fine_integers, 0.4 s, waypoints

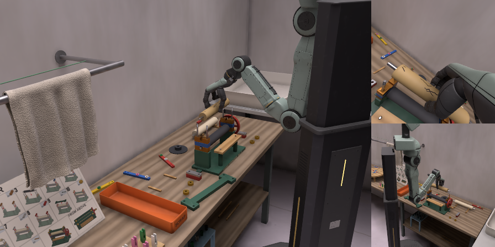R 434 246 273, 0 0 -100, 76 65 0, 35, tips 19 29 149, 30 84 150, 8 84 150, -13 52 67. Base. Camera -1041 852 866, 88 -27 -39, -31 -95 -3
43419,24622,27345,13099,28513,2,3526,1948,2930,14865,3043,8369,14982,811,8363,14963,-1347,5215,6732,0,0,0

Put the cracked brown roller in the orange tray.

34931,36652,28583,8314,30324,28,2054,2582,8419,12166,2704,5325,13926,630,5457,13640,-1346,5224,6735,12,0,1
